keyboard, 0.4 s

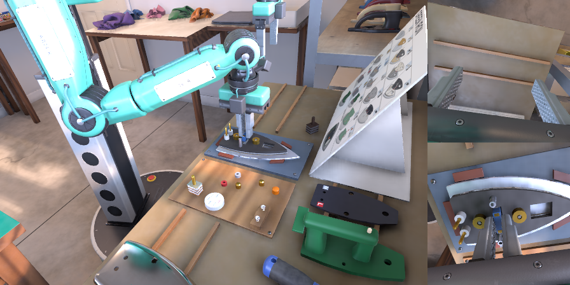R 37 402 593, 0 100 0, 87 0 -49, 9. L 128 267 828, -1 100 0, 48 0 88, 91. Base. Camera 1254, -6 58 81, 99 11 0

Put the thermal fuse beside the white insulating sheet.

R> a1 f4 e1 x1
